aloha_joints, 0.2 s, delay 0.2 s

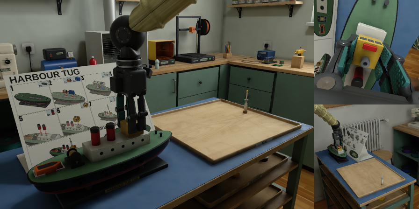R joints 146 12 17 98 -25 -53 135, 765 -176 144, 1 0 -100, -93 37 -1, 42. Torso joints 546. Camera 363 333 407, 50 -80 -31, -85 -53 -1
[2.543, 0.217, 0.304, 1.718, -0.444, -0.928, 2.363, 0.38, 0.546]

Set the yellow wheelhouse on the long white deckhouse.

[2.543, 0.216, 0.304, 1.717, -0.444, -0.928, 2.362, 0.49, 0.546]
